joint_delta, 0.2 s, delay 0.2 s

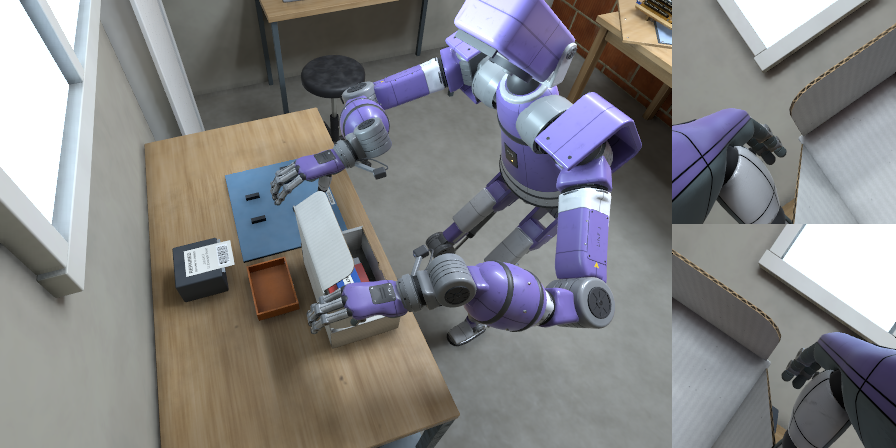R joints 95 23 -62 107 6 -83 64, 642 -19 209, 57 2 -82, 82 0 57, 81, tips 16 -2 125, 21 95 125, 4 95 125, -13 95 121. L joints 75 52 -28 97 49 -45 17, 675 280 209, 56 -14 -82, -80 17 -58, 82, tips 15 2 125, 21 -95 126, 4 -95 125, -12 -95 122. Torso joints 400. Base. Camera 797 611 938, -23 -57 -79, -92 39 -2

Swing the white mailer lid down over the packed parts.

R508464554461634499472499t502501500m500500500r500500500 L568479475468622382470499t503499500i500501500m500500500r500500500 B500500500
